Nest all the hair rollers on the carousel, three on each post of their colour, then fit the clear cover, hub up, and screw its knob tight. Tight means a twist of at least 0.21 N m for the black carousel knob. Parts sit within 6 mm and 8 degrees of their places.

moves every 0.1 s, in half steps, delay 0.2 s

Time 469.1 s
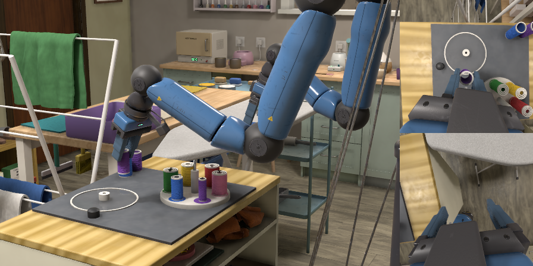C514 R543620758471594518551500586094e609602695 L450616645468590529569500573031e534597604

L607502499500508498500
L607502499500508500500
L607502499500510500500
L601502498500508498500
L591502498500506498500
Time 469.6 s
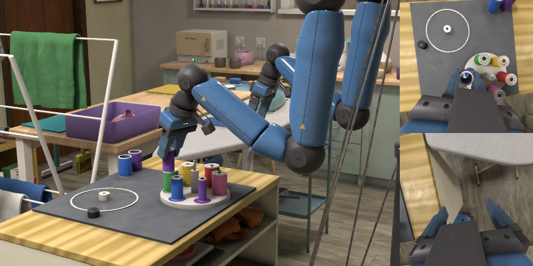C514 R543620758471594518551500586094e609602695 L479616644471590531574501567031e556602596

L567506500
L542510499
L520508501
hold
hold
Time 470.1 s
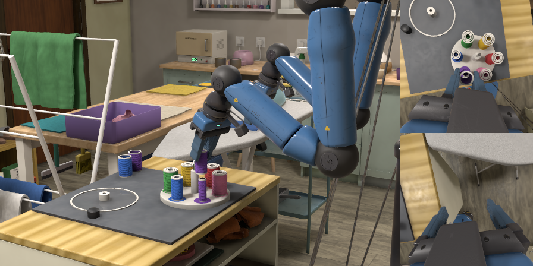C514 R543619758470594518551500586094e609602695 L498617644473591532577500564031e573601587

hold
L502510500
L502520500
L500522500
L500518500
